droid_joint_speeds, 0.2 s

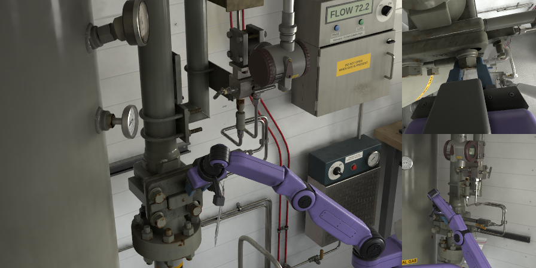R joints -37 8 42 18 -40 105 57, 581 188 1308, 43 -47 -77, -71 -71 4, 32. Camera 150 1709 2285, 23 -86 -46, -97 -25 -3

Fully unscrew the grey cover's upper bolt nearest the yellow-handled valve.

[0.00, 0.00, -0.01, 0.01, 0.00, 0.00, 0.00, 0.50]
